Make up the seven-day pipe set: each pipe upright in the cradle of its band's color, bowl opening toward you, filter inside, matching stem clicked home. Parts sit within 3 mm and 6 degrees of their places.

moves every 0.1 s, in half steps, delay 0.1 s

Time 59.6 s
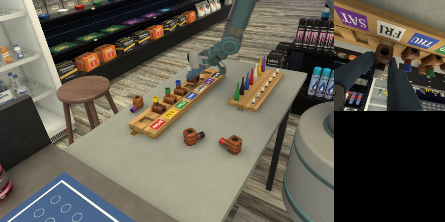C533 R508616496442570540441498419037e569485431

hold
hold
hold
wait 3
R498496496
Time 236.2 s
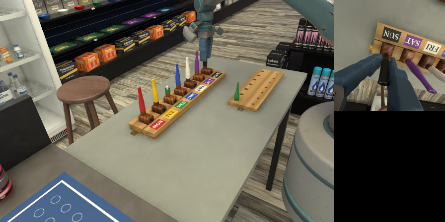C533 R529612532498600498440497420019e568515452

R501510496
R501508496
R501500496
R501490496
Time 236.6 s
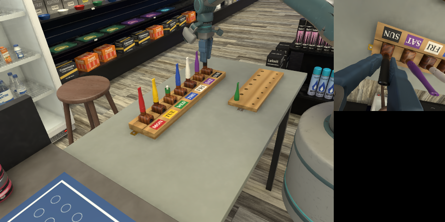C533 R529612532498600498440497420019e568515452

R501488496
hold
hold
hold
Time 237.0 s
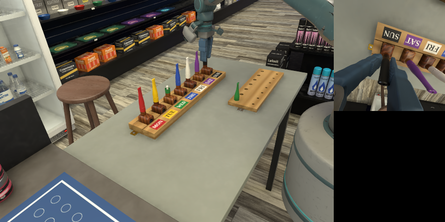C533 R529611532498600498440497420019e568514452

hold
hold
R501494496
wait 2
R501496496499500499500
hold
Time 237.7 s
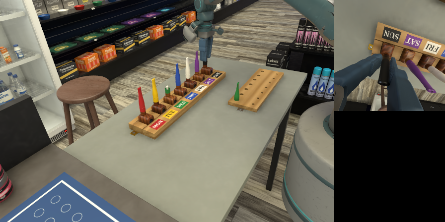C533 R529611532497600498440497420019e568514452

R501498496
R501502496
R501508496500500500511
R500506494
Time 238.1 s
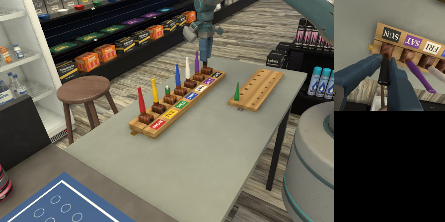C533 R529612532498600498441497420019e568514452

R498500493
hold
hold
hold
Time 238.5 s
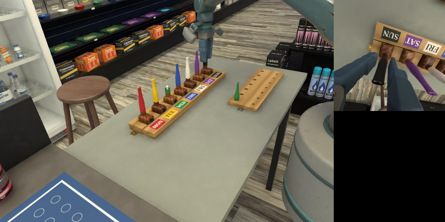C533 R529612531498600498441497420031e568515452

hold
hold
hold
R508494491
R518488481
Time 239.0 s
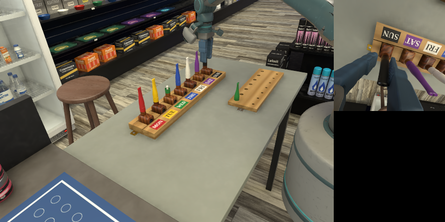C533 R529612531498600497440497420031e568515452

R533478462
R542470441
R541464421501500499500
R532462407
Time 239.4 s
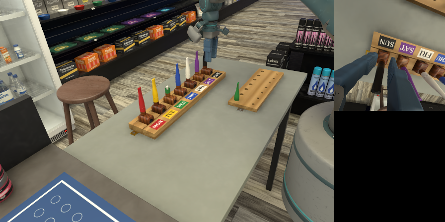C533 R535609524497600498441497420031e572503447

R527462402
R527462402
R527462402500500497500
R528462400
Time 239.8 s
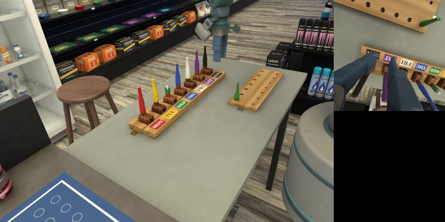C533 R541602504498600499441498420031e576484434

R528462400
R528464400
R528474400499500499500
R527490402
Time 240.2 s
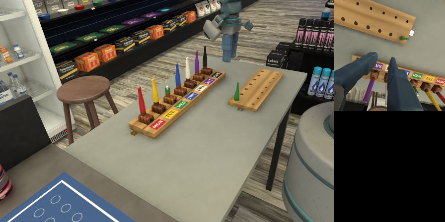C533 R547595484499600500441499420031e581470418

R521528419500500497500
R517564441
R509588467
R504590487
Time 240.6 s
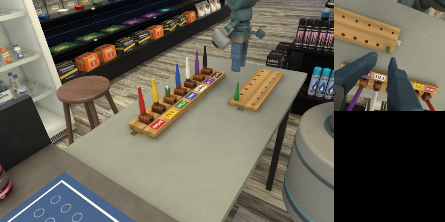C533 R552600466500600500441500419031e583465411

R501578496
R501560499
R503540497
R503524497
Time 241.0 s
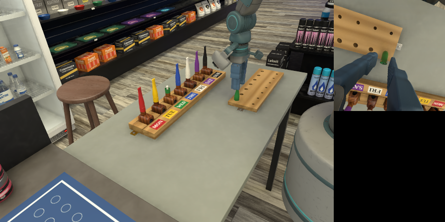C533 R552617465500600499441500419031e577473421

R501508499
hold
hold
hold
hold
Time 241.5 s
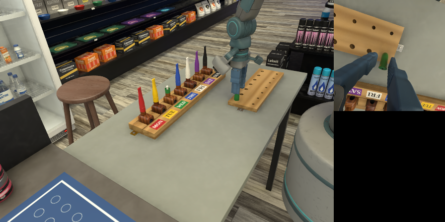C533 R553621465500600500441500419031e576475423

R500500500
hold
hold
hold
R501512499
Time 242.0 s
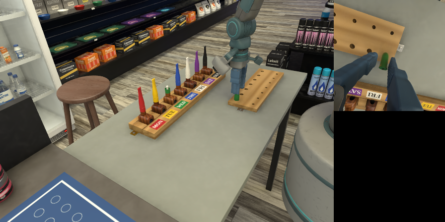C533 R552621465500600500441500419031e576475423

R501526499
R500534500
R500534500
R501524499
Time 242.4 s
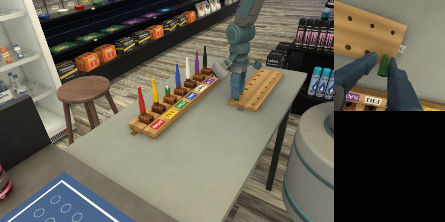C533 R552627466500600499441499419031e575478426

R501510499
R501500499
hold
R501498499501500501469
hold
